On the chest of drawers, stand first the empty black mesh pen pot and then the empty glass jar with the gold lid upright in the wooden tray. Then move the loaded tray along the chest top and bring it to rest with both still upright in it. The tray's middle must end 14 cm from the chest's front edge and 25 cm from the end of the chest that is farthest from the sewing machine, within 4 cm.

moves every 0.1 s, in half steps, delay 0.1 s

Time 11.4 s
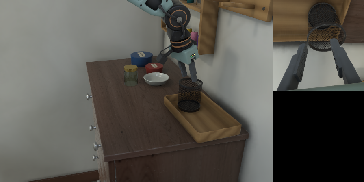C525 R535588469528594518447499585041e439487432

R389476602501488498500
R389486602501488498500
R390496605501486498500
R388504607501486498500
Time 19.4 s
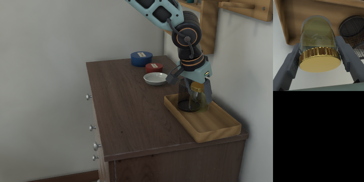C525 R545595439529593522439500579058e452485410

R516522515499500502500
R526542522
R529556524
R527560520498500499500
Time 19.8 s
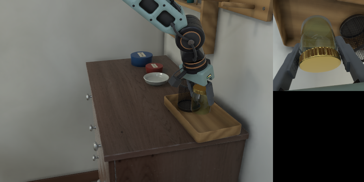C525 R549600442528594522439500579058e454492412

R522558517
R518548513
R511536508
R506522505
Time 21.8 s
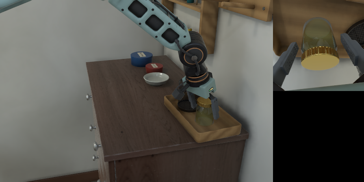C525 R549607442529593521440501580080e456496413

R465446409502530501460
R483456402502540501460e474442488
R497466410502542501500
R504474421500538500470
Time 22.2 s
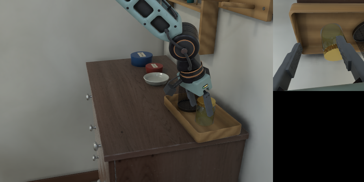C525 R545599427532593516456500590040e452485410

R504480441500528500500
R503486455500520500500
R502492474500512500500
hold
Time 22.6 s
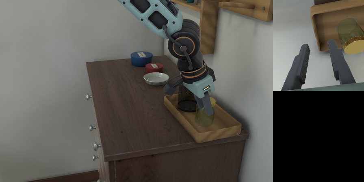C525 R546597419534593512468499595031e451483409

hold
hold
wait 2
R509520502
R521542506
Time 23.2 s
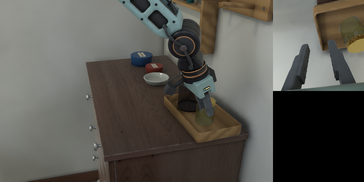C525 R546597418534593512469499595031e451483409

R537572510
R549588514498500499500
R554590515
R554582515
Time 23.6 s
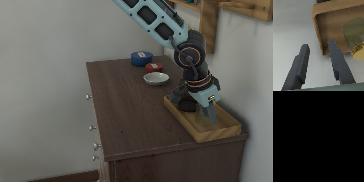C525 R552607420534593511469500595031e457496411

R546564512
R536546509
R522526507
hold
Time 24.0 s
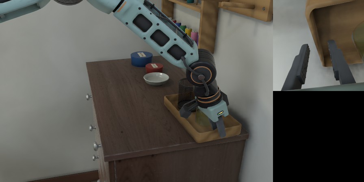C525 R559618422534593511469500595031e461508411

hold
R502498501500500500500
R500498500
hold
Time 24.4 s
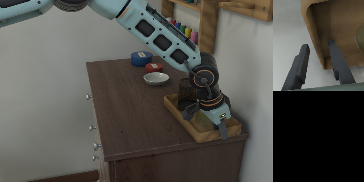C525 R560619423534593511469500595031e462509411

hold
R500498500500500500468
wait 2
R498500499
hold
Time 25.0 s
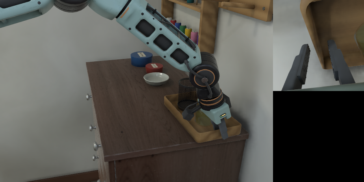C525 R560619423534593511469500595013e462509411

hold
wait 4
R486498502
R470498507
R446498515
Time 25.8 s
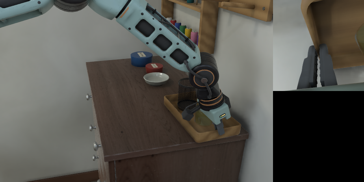C525 R559619423534593511470500595004e461507411

R427498521
R411498526
R400498528
R393498533
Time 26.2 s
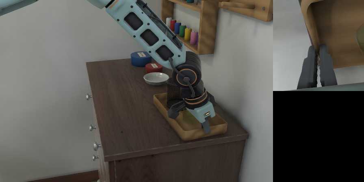C525 R544619427535593511469500595004e456498414

R391498536
R391498536
R392498542
R393498543
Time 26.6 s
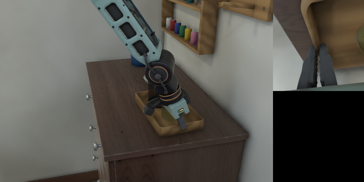C525 R529619432535593511469500595004e450488416

R395498547
R399498552
R403498560
R408500566
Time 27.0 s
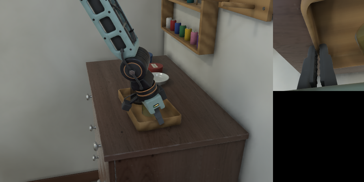C525 R513619440535593511469500595004e444482420

R414498576499502502500
R422498582
R429498589
R436498592500502500500
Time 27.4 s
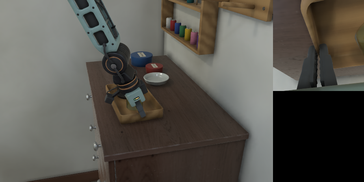C525 R500619452535593510471501596004e434481431

R443500597500504500500e410520598
R449498602e403530600
R454498605500504500500e398540601
R460498607500504500500
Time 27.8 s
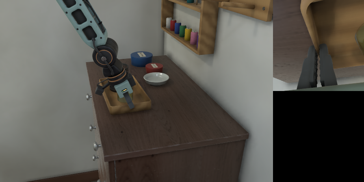C525 R491619470535593509473500596004e420485446

R466498607500504500500
R469498609500504500500
R473498610
R477498612500504500500
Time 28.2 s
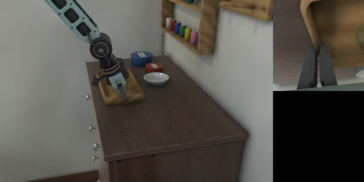C525 R487619484534594508475500597004e405493459

R482498611
R487498605501504498500
R490498597
R494498582501502498500
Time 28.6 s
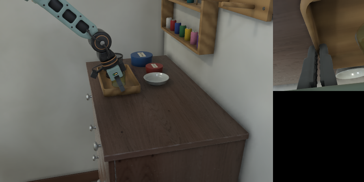C525 R484619501534594508477500597004e396503466

R498498570501502498500
R499498554
R500498540
R501498523
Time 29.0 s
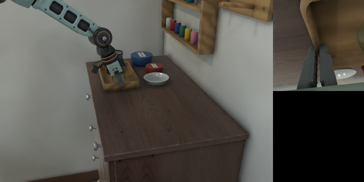C525 R483619512535594508478500598004e394510468

hold
hold
hold
R500498500498502499526
hold
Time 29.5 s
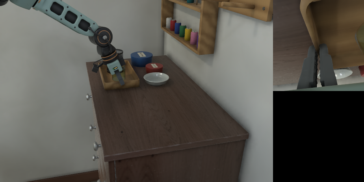C525 R483619513535593507478500598004e394511468

hold
hold
hold
R498500499500500500500
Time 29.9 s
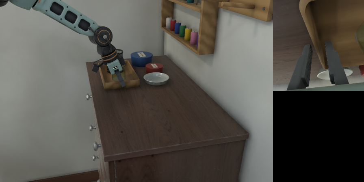C525 R484619513535593507479501598032e393511469

R498498499
R491478498
R481454496
R462424491e454436491
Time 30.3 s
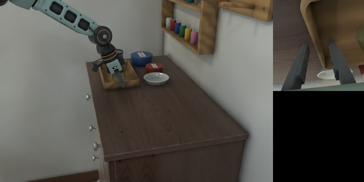C525 R483616513535593507479501598032e392509468

R442402487e434416486
R423392483e416406480
R410390480e407404474
R410402480500500500500e410414470
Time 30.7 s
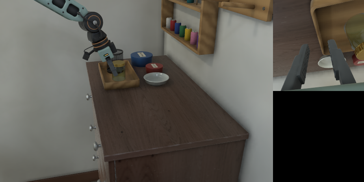C525 R470599510535593507479500598032e381495466

R419416482e420426470
R436436485e436446475
R454454488e454462481
R472472491e471480489
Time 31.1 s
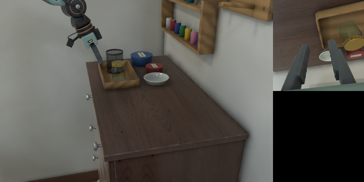C525 R460588508535593508479500598032e370485461

hold
hold
hold
hold
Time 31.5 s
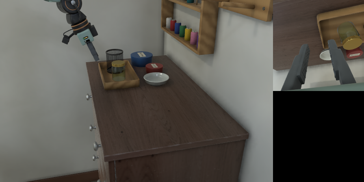C525 R459587507535593507479500598032e368484460

hold
hold
hold
hold
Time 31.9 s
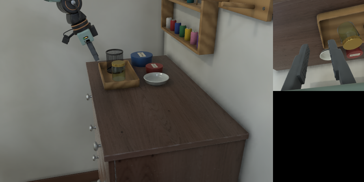C525 R459587507535593507479500598032e368484460

hold
hold
hold
hold
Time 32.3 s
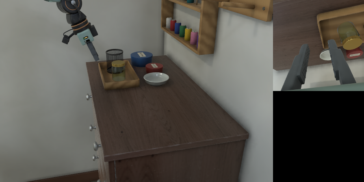C525 R459587507535593507479500598032e368484460

done
